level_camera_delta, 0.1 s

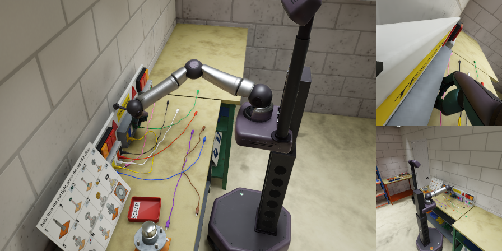R -279 1146 1450, -12 99 2, 18 0 98, 12, tips 14 33 125, 24 60 125, 6 61 126, -10 43 56, -22 42 51. Base. Camera 2070, 0 62 78, 100 0 0

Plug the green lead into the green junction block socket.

R501499500500500500513t501493500i500507500m501507500r500498503l500499502 B500500500
